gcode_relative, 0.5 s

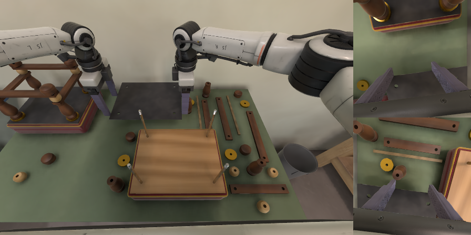R 562 -45 105, 1 -1 -100, -100 2 -1, 85. L 569 258 105, 0 2 -100, 100 -2 0, 100. Base. Camera 145 -2 540, 62 -2 -79, -3 -100 0

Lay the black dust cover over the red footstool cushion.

T1 G91 G1 X-35.1 Y-20.9 Z107.9
T2 G91 G1 X-36.2 Y-20.9 Z108.4 A0.0 B0.0 C0.0 S100.0
